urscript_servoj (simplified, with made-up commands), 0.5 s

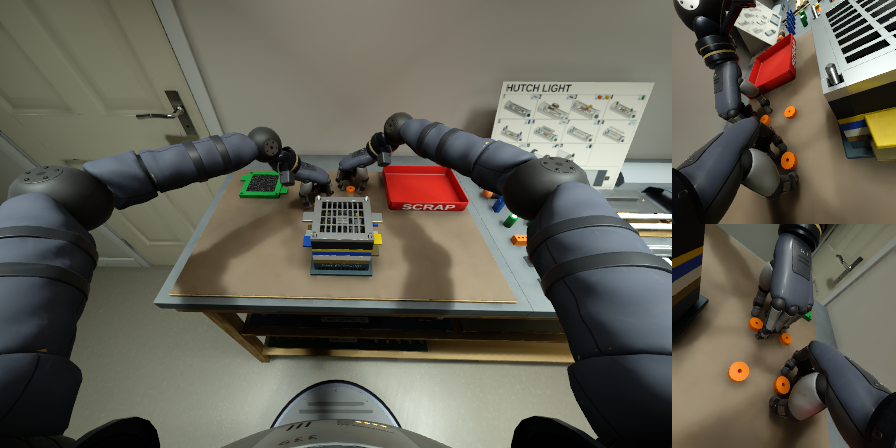R joints 90 18 -97 52 122 -57 -50, 672 -47 25, 0 1 -100, 27 96 1, 22, tips 15 21 124, 15 73 125, 6 44 74, -10 42 64, -22 39 59. L joints 90 31 -96 81 104 -49 -22, 606 51 27, 0 0 -100, -40 92 0, 21, tips 15 -22 124, 15 -72 126, 7 -44 73, -10 -40 66, -22 -40 59. Torso joints 616. Base. Head 0 48. Camera 129 0 466, 67 0 -74, 0 -100 0
right: servoj([1.5627, 0.3140, -1.6974, 0.9102, 2.1295, -0.9926, -0.8733])
right: rq_move(197)
right: set_thumb([0.015, 0.021, 0.124])
right: set_index([0.015, 0.073, 0.125])
right: set_middle([0.006, 0.044, 0.074])
right: set_ring([-0.010, 0.042, 0.064])
right: set_little([-0.022, 0.039, 0.059])
left: servoj([1.5722, 0.5360, -1.6788, 1.4095, 1.8167, -0.8490, -0.3817])
left: rq_move(198)
left: set_thumb([0.015, -0.022, 0.124])
left: set_index([0.015, -0.072, 0.126])
left: set_middle([0.007, -0.044, 0.073])
left: set_ring([-0.010, -0.040, 0.066])
left: set_little([-0.022, -0.040, 0.059])
set_torso([0.616])
set_base([0.000, 0.000, 0.0000])
set_head([-0.0016, 0.8370])

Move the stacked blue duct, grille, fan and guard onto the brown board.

right: servoj([1.5859, 0.3419, -1.6766, 0.9558, 2.1043, -1.0110, -0.7999])
right: rq_move(153)
right: set_thumb([0.015, 0.007, 0.124])
right: set_index([0.015, 0.086, 0.125])
right: set_middle([0.006, 0.044, 0.073])
right: set_ring([-0.010, 0.041, 0.065])
right: set_little([-0.022, 0.039, 0.060])
left: servoj([1.6026, 0.5435, -1.6889, 1.4258, 1.8333, -0.8599, -0.3421])
left: rq_move(156)
left: set_thumb([0.015, -0.008, 0.124])
left: set_index([0.015, -0.085, 0.126])
left: set_middle([0.007, -0.044, 0.074])
left: set_little([-0.021, -0.040, 0.059])
set_base([0.000, 0.000, -0.0002])
set_head([-0.0026, 0.8369])
